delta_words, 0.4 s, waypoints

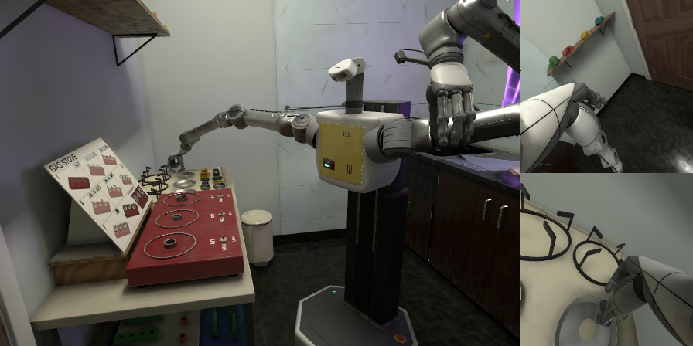R -505 502 1785, 0 100 0, -99 0 14, 8, tips 17 34 122, 18 68 123, 7 47 80, -11 43 71. L 369 127 662, 0 100 0, 21 0 98, 104, tips 9 10 133, 25 -112 135, 6 -113 135, -11 -113 131. Base. Camera 535, -1 28 96, 100 4 0

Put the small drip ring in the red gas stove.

R down 23 away 2 open 1t500499499i500500500m500500499r500500500 B500500500
